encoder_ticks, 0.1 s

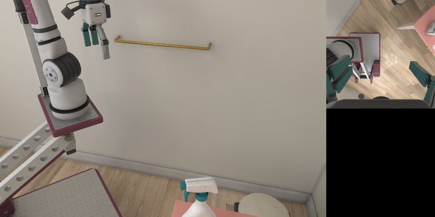R joints 58 -16 -12 110 -3 85 -69, 369 -274 474, 0 0 -100, 0 -100 0, 120. Torso joints 378. Camera 140 -1052 783, 42 72 -55, 86 -51 0
2705,1870,1909,3305,2011,3013,1260,120,378

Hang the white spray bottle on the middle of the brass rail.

2705,1870,1909,3306,2010,3013,1260,120,378
